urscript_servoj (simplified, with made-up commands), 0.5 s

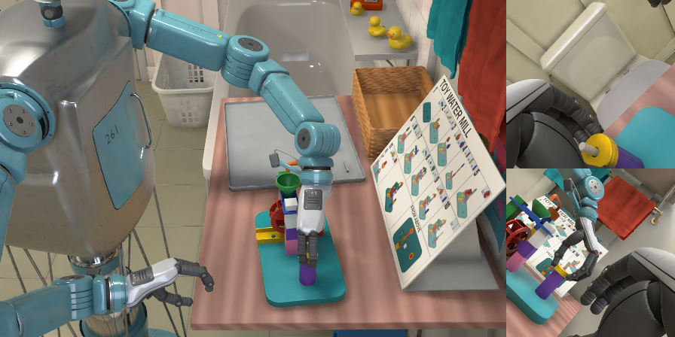R joints 40 74 -110 130 -80 -57 124, 310 -205 98, 60 30 -74, 66 34 67, 36, tips 15 21 125, 21 72 125, 5 73 126. L joints 75 5 -88 60 97 -50 -40, 504 -73 102, 0 0 -100, -9 100 0, 35, tips 17 -21 125, 22 -71 125, 4 -72 125. Torso joints 398. Base. Camera 578 -925 930, -16 79 -59, 98 18 -4
right: servoj([0.6946, 1.2936, -1.9268, 2.2736, -1.3959, -0.9945, 2.1700])
right: rq_move(159)
right: set_thumb([0.015, 0.021, 0.125])
right: set_index([0.021, 0.072, 0.125])
right: set_middle([0.005, 0.073, 0.126])
left: servoj([1.3090, 0.0955, -1.5431, 1.0391, 1.6907, -0.8664, -0.6965])
left: rq_move(161)
left: set_thumb([0.017, -0.021, 0.125])
left: set_index([0.022, -0.071, 0.125])
left: set_middle([0.004, -0.072, 0.125])
set_torso([0.398])
set_base([0.000, 0.000, 0.0000])

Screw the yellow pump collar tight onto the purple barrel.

right: servoj([0.6931, 1.2903, -1.9274, 2.2683, -1.3978, -0.9959, 2.1728])
right: set_index([0.021, 0.073, 0.125])
right: set_middle([0.004, 0.072, 0.125])
left: servoj([1.2240, 0.1631, -1.4978, 1.3675, 0.8876, -0.9061, 0.4866])
left: rq_move(135)
left: set_thumb([0.015, -0.016, 0.125])
left: set_index([0.022, -0.076, 0.125])
left: set_middle([0.004, -0.076, 0.125])
set_torso([0.399])
set_base([0.000, 0.000, -0.0001])
